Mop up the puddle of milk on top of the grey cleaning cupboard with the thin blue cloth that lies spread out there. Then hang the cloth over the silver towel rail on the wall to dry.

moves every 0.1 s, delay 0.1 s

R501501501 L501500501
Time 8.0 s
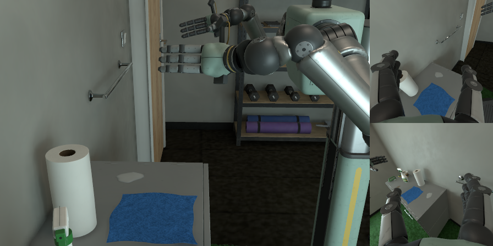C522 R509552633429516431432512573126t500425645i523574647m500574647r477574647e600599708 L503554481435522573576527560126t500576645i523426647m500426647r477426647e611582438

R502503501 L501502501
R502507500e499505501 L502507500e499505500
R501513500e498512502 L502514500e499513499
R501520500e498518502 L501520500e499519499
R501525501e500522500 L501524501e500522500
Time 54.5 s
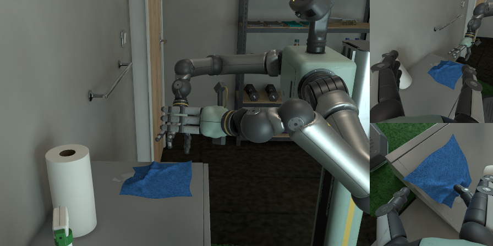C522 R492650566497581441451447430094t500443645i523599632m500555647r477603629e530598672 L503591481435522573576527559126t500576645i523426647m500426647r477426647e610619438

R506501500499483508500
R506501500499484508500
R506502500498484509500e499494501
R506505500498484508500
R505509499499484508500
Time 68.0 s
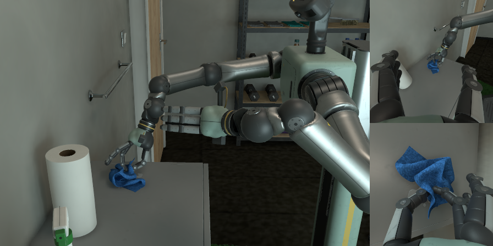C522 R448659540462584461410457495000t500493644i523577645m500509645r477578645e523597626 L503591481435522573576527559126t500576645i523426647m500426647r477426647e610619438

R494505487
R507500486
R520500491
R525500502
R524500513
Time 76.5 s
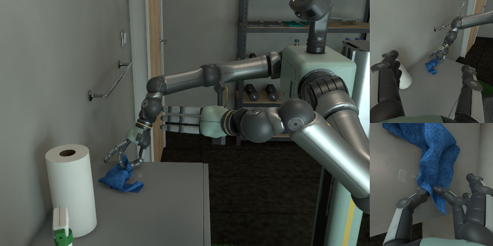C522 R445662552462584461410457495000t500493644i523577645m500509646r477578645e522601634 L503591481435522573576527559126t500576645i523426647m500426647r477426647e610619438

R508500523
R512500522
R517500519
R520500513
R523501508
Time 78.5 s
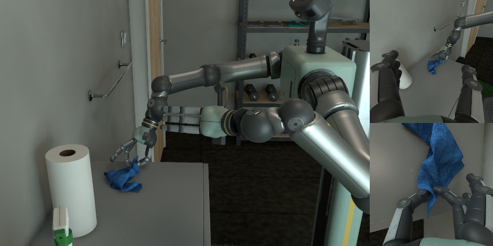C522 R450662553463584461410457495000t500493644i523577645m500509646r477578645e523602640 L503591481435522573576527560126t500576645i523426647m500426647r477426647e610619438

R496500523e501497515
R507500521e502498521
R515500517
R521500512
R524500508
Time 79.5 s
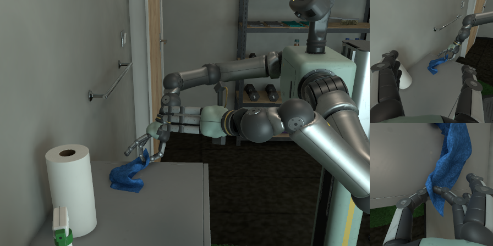C522 R463661562462584461410457496000t500493644i523577645m500509646r477578645e525605656 L503591481435522573576527559126t500576645i523426647m500426647r477426647e610619438

R505501479
R495501481
R487500485
R481500490
R478500495e496491481
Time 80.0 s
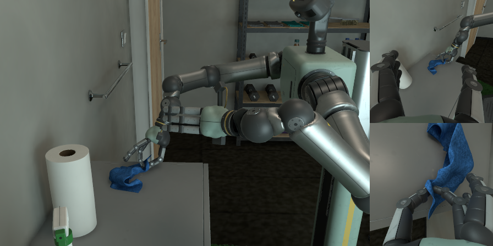C522 R461662552462584461410457495000t500493644i523577645m500509646r477578645e524605647 L503591481435522573576527560126t500576645i523426647m500426647r477426647e610619438

R478500500e497490486
R478500504
R482501506
R486500506
R493500504
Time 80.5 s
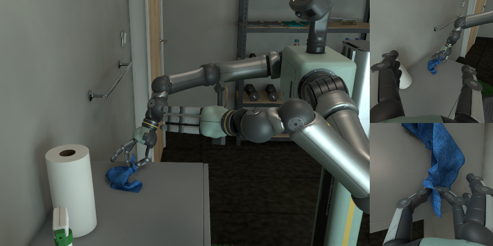C522 R450662553463584461410458495000t500493644i523577645m500509646r477578645e523601640 L503591481435522573576527560126t500576645i523426647m500426647r477426647e610619438

hold
hold
hold
hold
hold
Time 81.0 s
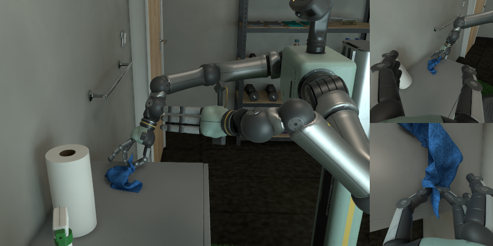C522 R449662553462584461410457495000t500493644i523577645m500509646r477578645e523601639 L503591481435522573576527559126t500576645i523426647m500426647r477426647e610619438

hold
R501491504500500503500
R501480508499500506500
R501469514498500510500
R501462517498499513500
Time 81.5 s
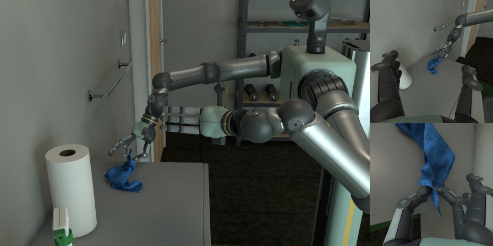C522 R449656555457581460412452496000t500493644i523577645m500509646r477578645e523600643 L503591481435522573576527559126t500576645i523426647m500426647r477426647e610619438

R501455519498499514500e505488534
R501453520498499515500e507487535
R501453521498499515500e508486533
R501452522498499514500
R501453523498499513500
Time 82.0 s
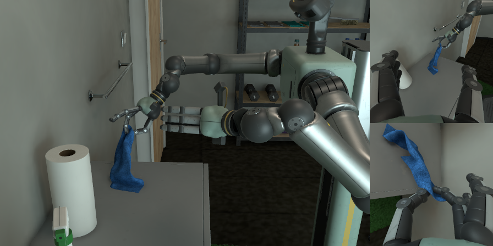C522 R448631565438565456429430497000t500493644i523577645m500509646r477578645e526595662 L503592481435522573576527559126t500576645i523426647m500426647r477426647e610620438

R501454523499500512500
R501456525499501511500
R500455526500502511500e510484521
R500456527500502510500e511483520
R501455528500503509500e511482518
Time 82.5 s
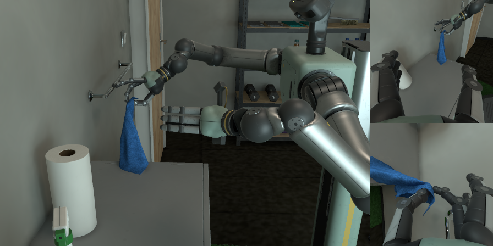C522 R447606578425549456446416499000t500493644i523577645m500509646r477578645e531588676 L503591481435522573576527559126t500576645i523426647m500426647r477426647e610620438

R501457529501503508500
R500457529501503508500
R500462526501503507500
R501468523501503506500
R501477517500502504500
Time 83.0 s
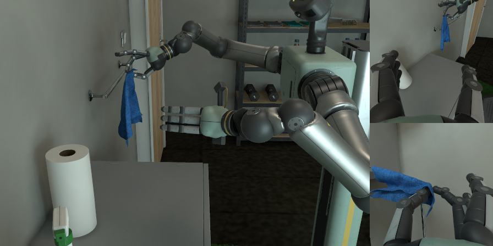C522 R447583592416538460458409501000t500493644i523577645m500509646r477578645e537580685 L503591481435522573576527559126t500576645i523426647m500426647r477426647e610619438

R501486510500501503500
R500493505
R501498502
hold
hold
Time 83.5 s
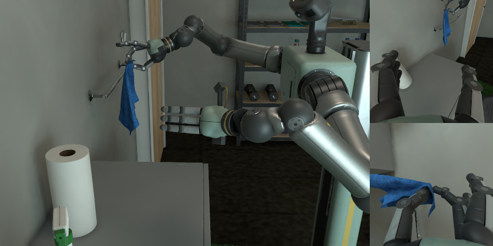C522 R446577596415535462461408501000t500493644i523577645m500509646r477578645e538578687 L503591481435522573576527559126t500576645i523426647m500426647r477426647e610619438

hold
hold
hold
hold
hold
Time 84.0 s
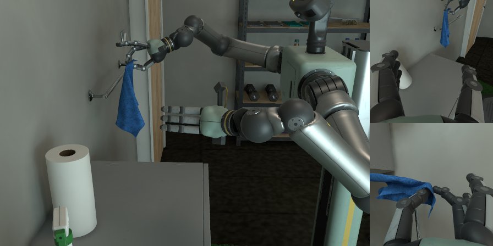C522 R447577596415535462461408501000t500493644i523577645m500509646r477578645e538578687 L503591481435522573576527559126t500576645i523426647m500426647r477426647e610619438

hold
hold
hold
hold
hold
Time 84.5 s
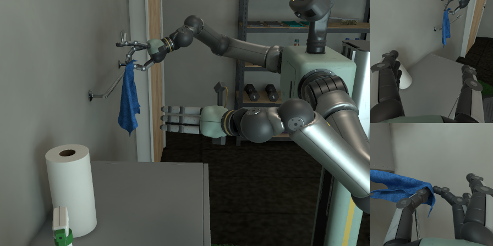C522 R447577596415535462461408501000t500493644i523577645m500509646r477578645e538578687 L503591481435522573576527559126t500576645i523426647m500426647r477426647e610619438

hold
hold
hold
hold
hold
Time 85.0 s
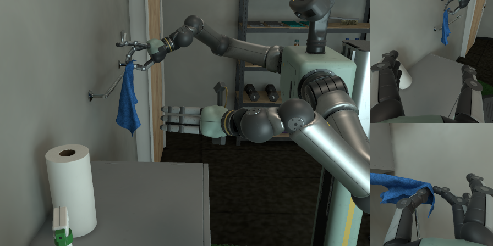C522 R447577596415535462461408501000t500493644i523577645m500509646r477578645e538578687 L503591481435522573576527559126t500576645i523426647m500426647r477426647e610619438

hold
hold
hold
hold
hold
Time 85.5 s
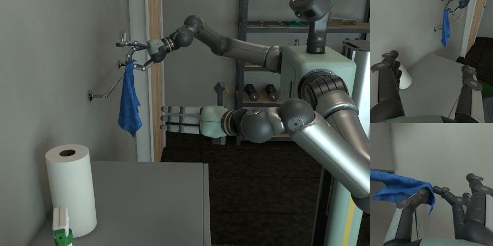C522 R447577596415535462461408501000t500493644i523577645m500509646r477578645e538578687 L503591481435522573576527559126t500576645i523426647m500426647r477426647e610619438

hold
hold
hold
hold
hold
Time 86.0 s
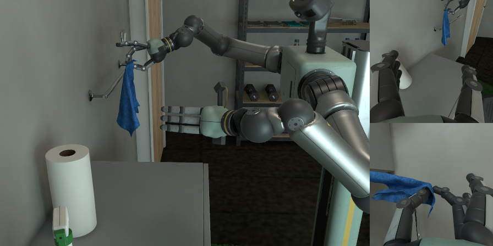C522 R447577596415535462461408501000t500493644i523577645m500509646r477578645e538578687 L503591481435522573576527559126t500576645i523426647m500426647r477426647e610619438

hold
hold
hold
hold
hold
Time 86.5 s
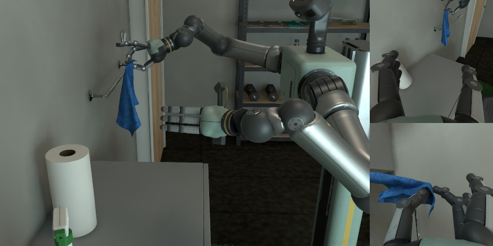C522 R447577596415535462461408501000t500493644i523577645m500509646r477578645e538578687 L503591481435522573576527559126t500576645i523426647m500426647r477426647e610619438

hold
hold
hold
hold
hold
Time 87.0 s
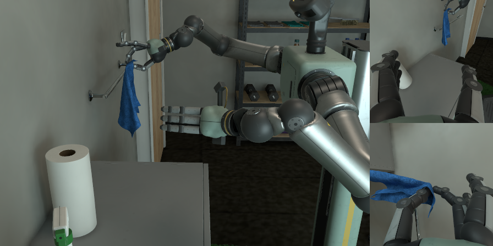C522 R447577596415535462461408501000t500493644i523577645m500509646r477578645e538578687 L503591481435522573576527559126t500576645i523426647m500426647r477426647e610619438

hold
hold
hold
hold
hold
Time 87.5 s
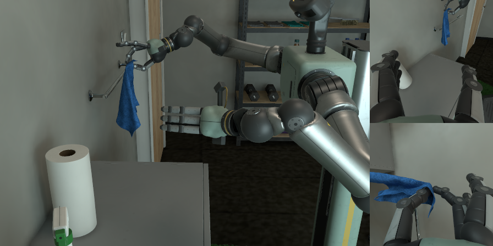C522 R447577596415535462461408501000t500493644i523577645m500509646r477578645e538578687 L503591481435522573576527559126t500576645i523426647m500426647r477426647e610619438

hold
hold
hold
hold
hold
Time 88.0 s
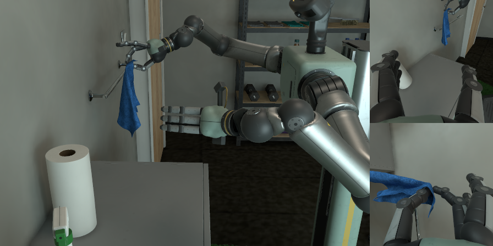C522 R447577596415535462461408501000t500493644i523577645m500509646r477578645e538578687 L503591481435522573576527559126t500576645i523426647m500426647r477426647e610619438

hold
hold
hold
hold
hold
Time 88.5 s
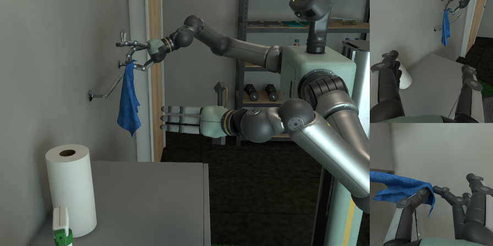C522 R447577596415535462461408501000t500493644i523577645m500509646r477578645e538578687 L503591481435522573576527559126t500576645i523426647m500426647r477426647e610619438

hold
hold
hold
hold
hold
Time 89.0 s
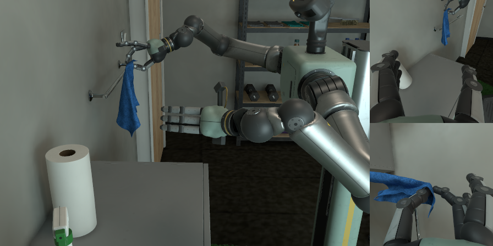C522 R447577596415535462461408501000t500493644i523577645m500509646r477578645e538578687 L503591481435522573576527559126t500576645i523426647m500426647r477426647e610619438

hold
hold
hold
hold
hold
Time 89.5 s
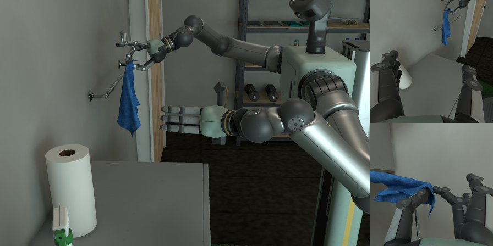C522 R447577596415535462461408501000t500493644i523577645m500509646r477578645e538578687 L503591481435522573576527559126t500576645i523426647m500426647r477426647e610619438

hold
hold
hold
hold
hold
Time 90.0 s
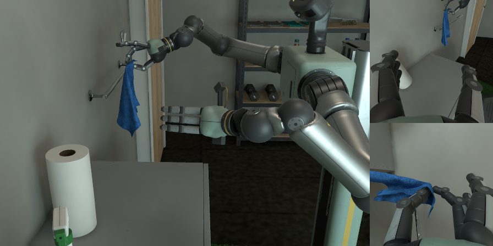C522 R447577596415535462461408501000t500493644i523577645m500509646r477578645e538578687 L503591481435522573576527559126t500576645i523426647m500426647r477426647e610619438

hold
hold
hold
hold
hold
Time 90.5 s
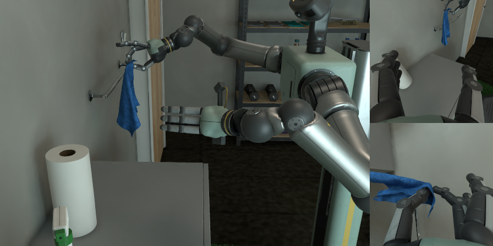C522 R447577596415535462461408501000t500493644i523577645m500509646r477578645e538578687 L503591481435522573576527559126t500576645i523426647m500426647r477426647e610619438

R500494508500502501500e503492502
R500486515501503502500e505489504
R499476523502504504500
R498471529502506505500
R498466533502507506500
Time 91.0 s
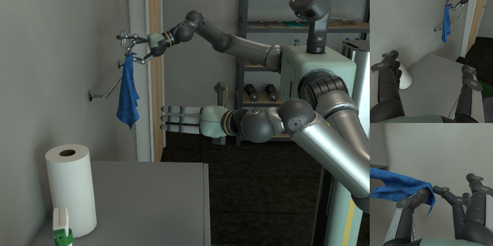C522 R445570603411532467465406501000t500493644i523577645m500509646r477578645e540575689 L503591481435522573576527559126t500576645i523426647m500426647r477426647e610619438

R498464534502508506500
R498465535502508506500
R497464535502508506500
R496464535502508506500e508486504
R494465535502508506500e508485503
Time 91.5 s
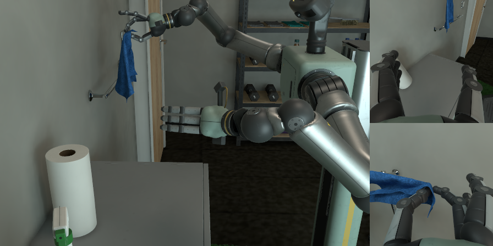C522 R443550621405523481476403502000t500493644i523577645m500509646r477578645e545569693 L503591481435522573576527559126t500576645i523426647m500426647r477426647e610619438

R490468534502507506500
R486472531502507506500
R483478525502506505500
R482485519502505504500t500511495m500484493
R478490516501505504500t500510495m500485493
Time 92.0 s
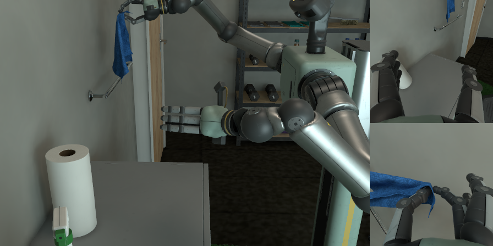C522 R435535637401514493486401501000t500493644i523577645m500509646r477578645e547564693 L503591481435522573576527560126t500576645i523426647m500426647r477426647e610619438

R475494513501504504500t500511494m500484492
R472498511501503503500
R471500509501503502500t500513493m500480490e491498487
R472501507501502502500t500515492m500477488e489497485
R473500507500502503500t500518490m500474485e489498485
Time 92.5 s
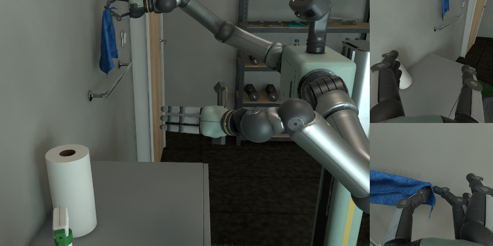C522 R419532642400510500490400500000t500494644i523577645m500509646r477578645e542563688 L503591481435522573576527560126t500576645i523426647m500426647r477426647e610619438

R479501506500502502500t500520489m500471483
R487500504500502502500t500522487m500468480
R495500503t500519489m500471483
R500501502t500514493i500499501m500479490r500498500
Rt500510496m500486494
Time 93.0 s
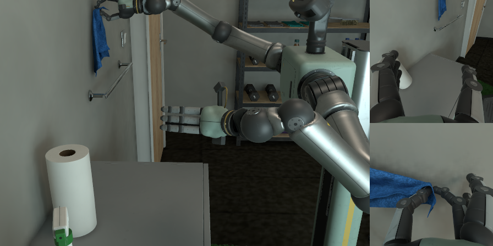C522 R410532644400507502493400500000t500494644i523577645m500509645r477578645e539563682 L503591481435522573576527559126t500576645i523426647m500426647r477426647e610620438

Rr500499500
Rr500501500
Rt500510495i500501500m500485493
Rr500501500
hold
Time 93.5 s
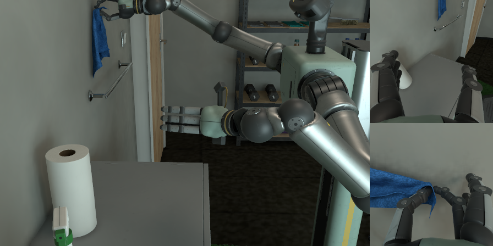C522 R410532644400507502493400500000t500494645i523577646m500510646r477577646e539563682 L503591481435522573576527559126t500576645i523426647m500426647r477426647e610620438

hold
hold
hold
hold
hold
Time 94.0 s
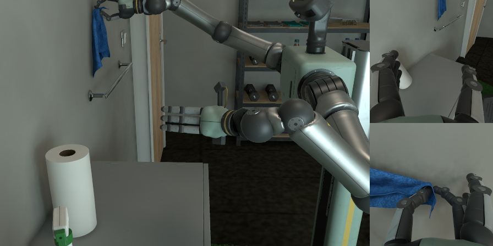C522 R410532644400507502493400500000t500494645i523578646m500510646r477577645e539563682 L503591481435522573576527559126t500576645i523426647m500426647r477426647e610620438

hold
hold
hold
hold
hold
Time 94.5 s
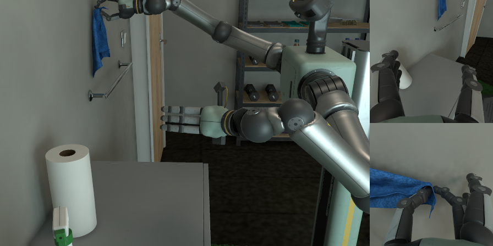C522 R410532644400507502493400500000t500494645i523578646m500510646r477577645e539563682 L503591481435522573576527559126t500576645i523426647m500426647r477426647e610620438

hold
hold
hold
hold
hold
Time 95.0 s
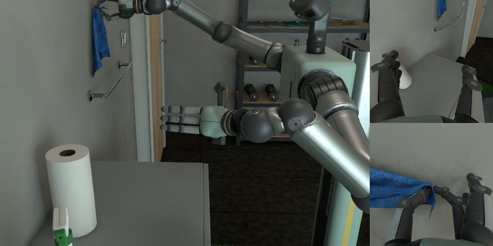C522 R410532644400507502493400500000t500494645i523578646m500510646r477577645e539563682 L503591481435522573576527559126t500576645i523426647m500426647r477426647e610620438

R501509501
R500519501
R500526502
R500529501
R500528502
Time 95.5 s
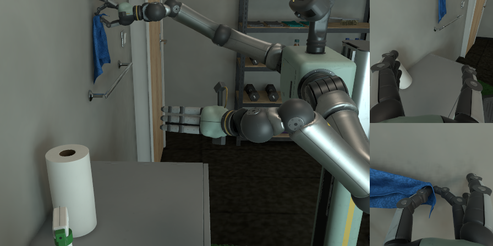C522 R410540644400507502493400500000t500494644i523578646m500510646r477577645e539567684 L503591481435522573576527559126t500576645i523426647m500426647r477426647e610620438

R501529501500499500500e502511507
R502528500
R502527501
R501527501
R501528502
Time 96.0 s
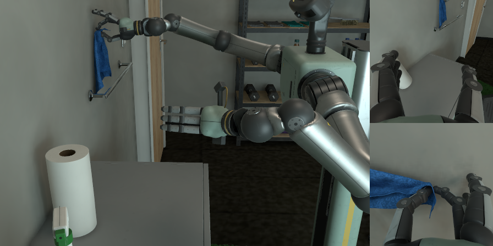C522 R409555644400507502493400500000t500494644i523578646m500510646r477577645e540574689 L503591481435522573576527559126t500576645i523426647m500426647r477426647e610620438

R502528502
R502527500e503508504
R502527501
R502527501
R502528501
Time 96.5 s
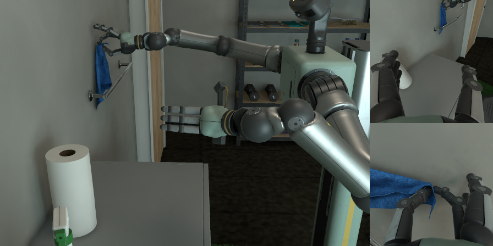C522 R409570644400507502493400500000t500494644i523578646m500510646r477577645e541580692 L503591481435522573576527559126t500576645i523426647m500426647r477426647e610619438

R501526501
R501521501
R502514501
R502508501
hold
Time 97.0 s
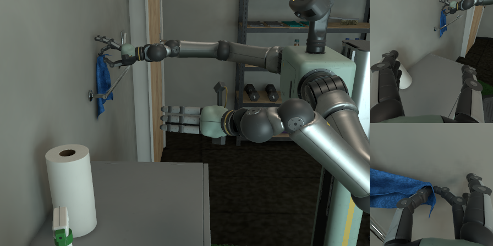C522 R409581644400507502493400500000t500494644i523578646m500510646r477577645e542585693 L503591481435522573576527559126t500576645i523426647m500426647r477426647e610619438

hold
hold
hold
hold
hold
